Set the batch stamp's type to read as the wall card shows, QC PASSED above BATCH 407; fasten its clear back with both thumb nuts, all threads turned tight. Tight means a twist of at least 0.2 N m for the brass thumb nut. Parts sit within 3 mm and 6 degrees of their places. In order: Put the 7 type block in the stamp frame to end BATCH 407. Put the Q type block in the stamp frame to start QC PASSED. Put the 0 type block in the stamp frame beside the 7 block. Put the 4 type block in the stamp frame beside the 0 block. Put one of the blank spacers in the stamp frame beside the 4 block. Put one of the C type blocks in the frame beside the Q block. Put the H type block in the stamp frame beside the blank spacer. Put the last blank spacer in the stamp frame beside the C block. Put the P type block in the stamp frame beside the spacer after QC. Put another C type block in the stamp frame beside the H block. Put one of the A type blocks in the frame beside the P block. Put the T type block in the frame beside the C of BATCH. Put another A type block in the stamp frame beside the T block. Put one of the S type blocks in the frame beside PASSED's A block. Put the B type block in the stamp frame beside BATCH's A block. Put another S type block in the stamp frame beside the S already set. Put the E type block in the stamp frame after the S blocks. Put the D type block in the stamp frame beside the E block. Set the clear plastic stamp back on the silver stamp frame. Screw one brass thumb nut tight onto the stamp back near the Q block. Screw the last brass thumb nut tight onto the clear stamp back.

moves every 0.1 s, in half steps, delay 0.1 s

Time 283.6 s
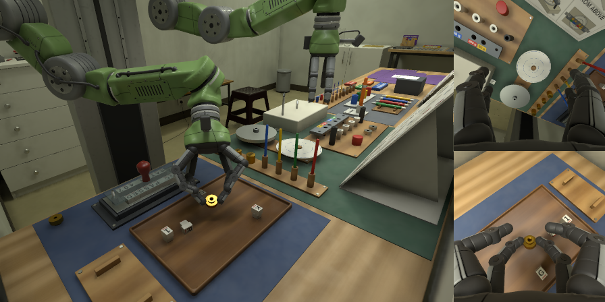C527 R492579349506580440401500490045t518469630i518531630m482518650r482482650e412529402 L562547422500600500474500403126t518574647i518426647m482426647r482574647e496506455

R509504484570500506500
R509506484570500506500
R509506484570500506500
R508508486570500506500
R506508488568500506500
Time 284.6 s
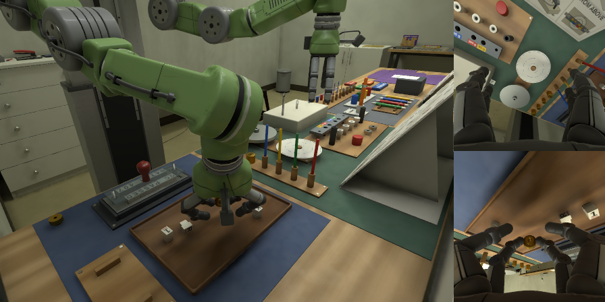C527 R497583345495591541401500489045t518469630i518531630m482518650r482482650e440508368 L562547421500600500474500403126t518574647i518426647m482426647r482574647e496506455

R496508502
R498516502
R498520502
R498522500
R498522500
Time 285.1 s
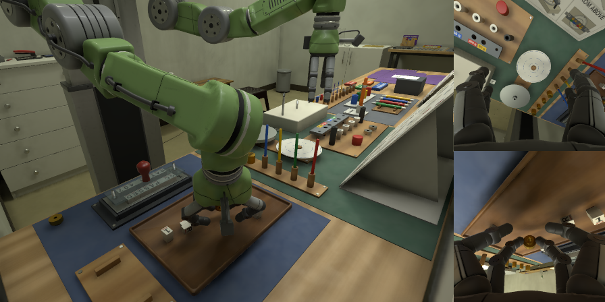C527 R497587346495591542401500489045t518469630i518531630m482518650r482482650e442507366 L562547422500600500474500403126t518574647i518426647m482426647r482574647e496506455

R498520500
R496514502
R496508502
hold
R498500500
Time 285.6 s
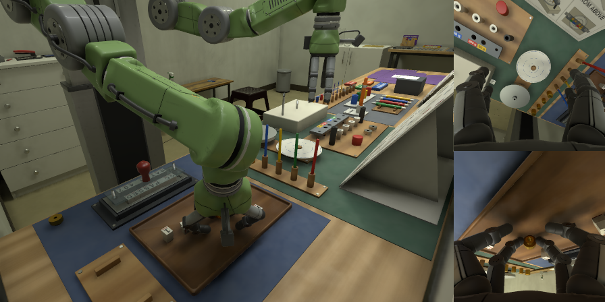C527 R497591346495591542401500489045t518469630i518531630m482518650r482482650e443507365 L562547422500600500474500403126t518574647i518426647m482426647r482574647e496506455

hold
hold
Rm500506500r500491500
Rm500511500r500490500
Rr500490500
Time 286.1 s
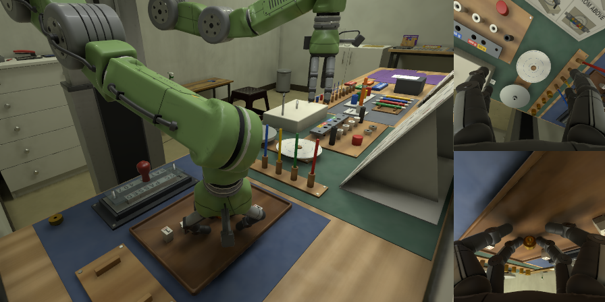C527 R497591345496591542401500489045t518469630i518531630m482520650r482479650e443507365 L562547422500600500474500403126t518574647i518426647m482426647r482574647e496506455

Rm500506499r500494499
Rm500500499r500499499
Rm500498499r500502499
Rm500498498r500502498
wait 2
R496486502
